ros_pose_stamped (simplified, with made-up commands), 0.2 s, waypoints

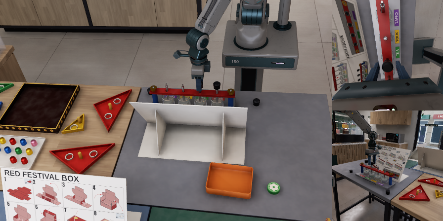R 456 -197 145, 0 0 -100, -100 -1 0, 46. Base. Camera 1676 6 1202, -69 -21 -69, -19 98 -10
pose: {position: {x: 0.4561, y: -0.1967, z: 0.1450}, orientation: {x: 0.712, y: -0.702, z: 0.000, w: 0.002}}
gripper: {position: 0.0464}
base: {forward: 0.0000, left: 0.0000, turn_left: 0.000}

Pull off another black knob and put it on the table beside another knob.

pose: {position: {x: 0.4560, y: -0.1965, z: 0.1452}, orientation: {x: 0.712, y: -0.702, z: 0.000, w: 0.002}}
gripper: {position: 0.0000}
